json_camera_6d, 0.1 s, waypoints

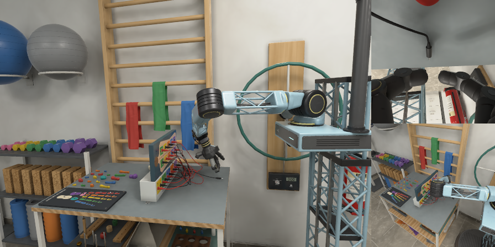R 216 302 1523, 46 88 14, 21 -26 94, 15, tips 0 -20 158, 30 125 157, 0 18 160, -30 125 157. Camera 1394, -4 -99 -15
{"arm": {"position": [0.216, 0.302, 1.523], "rotation": [-0.864, 0.400, 0.305, 0.213, -0.257, 0.943], "gripper": 0.015, "thumb": [0.000, -0.020, 0.158], "index": [0.030, 0.125, 0.157], "middle": [0.000, 0.018, 0.160], "ring": [-0.030, 0.125, 0.157]}}

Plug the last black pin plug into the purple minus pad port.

{"arm": {"position": [0.215, 0.305, 1.524], "rotation": [-0.875, 0.397, 0.276, 0.185, -0.251, 0.950], "gripper": 0.015, "thumb": [0.000, -0.021, 0.158], "index": [0.030, 0.125, 0.156], "middle": [0.000, 0.018, 0.160], "ring": [-0.030, 0.125, 0.157]}}
